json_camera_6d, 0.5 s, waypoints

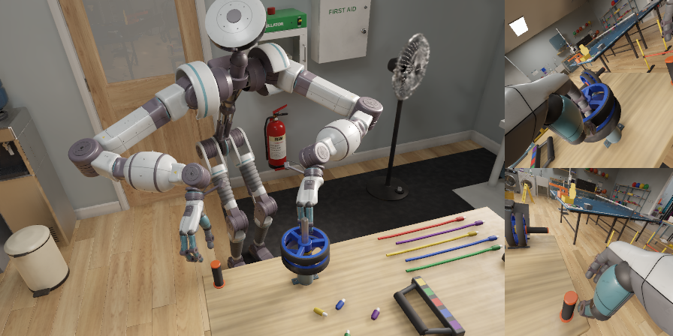R -161 275 1184, 30 90 30, -46 41 -78, 51, tips 21 22 153, 30 94 154, 5 94 154. L 181 200 1208, 4 97 25, 22 -25 94, 10, tips 21 -43 152, 29 -72 154, 5 -74 154. Base. Camera 1774, -8 -84 -54
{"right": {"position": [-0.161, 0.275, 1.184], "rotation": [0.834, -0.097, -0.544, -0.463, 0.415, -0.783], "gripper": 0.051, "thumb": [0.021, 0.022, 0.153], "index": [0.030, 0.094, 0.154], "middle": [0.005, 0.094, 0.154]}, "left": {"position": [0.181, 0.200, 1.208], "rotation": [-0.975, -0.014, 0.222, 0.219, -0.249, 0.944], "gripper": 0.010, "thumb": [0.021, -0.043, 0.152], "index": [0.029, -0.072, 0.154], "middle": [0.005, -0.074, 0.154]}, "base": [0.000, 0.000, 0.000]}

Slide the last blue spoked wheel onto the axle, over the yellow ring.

{"right": {"position": [-0.130, 0.330, 1.200], "rotation": [0.834, -0.097, -0.544, -0.463, 0.415, -0.783], "gripper": 0.051, "thumb": [0.021, 0.022, 0.153], "index": [0.030, 0.094, 0.154], "middle": [0.005, 0.094, 0.154]}, "left": {"position": [0.181, 0.199, 1.208], "rotation": [-0.975, -0.014, 0.222, 0.219, -0.249, 0.944], "gripper": 0.014, "thumb": [0.021, -0.040, 0.152], "index": [0.029, -0.074, 0.154], "middle": [0.005, -0.076, 0.154]}, "base": [0.000, 0.000, 0.000]}
